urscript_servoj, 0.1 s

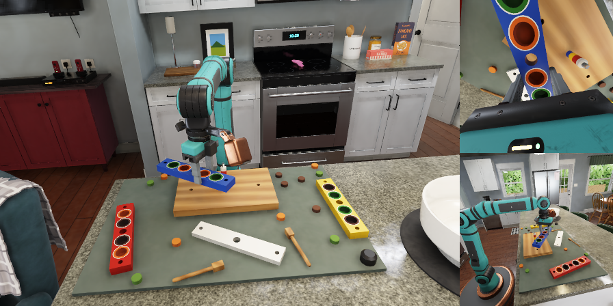R joints -10 2 87 0 91 -64, 665 109 143, 1 0 -100, -96 28 0, 51. Base. Camera 1345 391 610, -84 -25 -48, -25 97 -5
servoj([-0.1781, 0.0284, 1.5227, 0.0008, 1.5817, -1.1105])
rq_move(138)
set_base([0.000, 0.000, 0.0000])

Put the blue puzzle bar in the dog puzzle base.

servoj([-0.2648, -0.0472, 1.5588, 0.0015, 1.6227, -1.3205])
rq_move(149)
set_base([0.000, 0.000, 0.0001])
